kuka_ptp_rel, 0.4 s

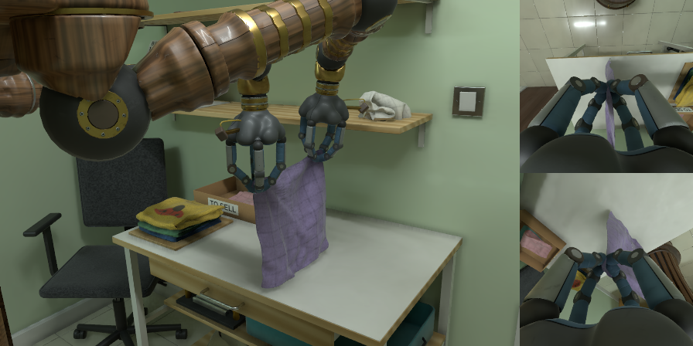R joints 27 110 -113 76 -57 66 39, 823 -118 312, 4 17 -98, -100 1 -4, 3, tips 0 -12 175, 10 0 173, 2 11 174, -10 -2 174. L joints 12 87 -83 106 88 -98 46, 550 -119 300, 0 0 -100, -67 74 0, 3, tips 0 12 175, 8 -2 173, -2 -11 174, -10 3 174. Torso joints 333. Base. Camera -219 -731 617, 76 59 -28, 61 -79 -4

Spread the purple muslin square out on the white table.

R: PTP_REL {A1 0.08, A2 0.05, A3 0.00, A4 0.19, A5 -0.01, A6 -0.07, A7 0.08}
R: GRIP(0.0)
L: PTP_REL {A1 -0.15, A2 0.24, A3 0.34, A4 -0.10, A5 0.31, A6 -0.26, A7 0.08}
L: GRIP(0.0)
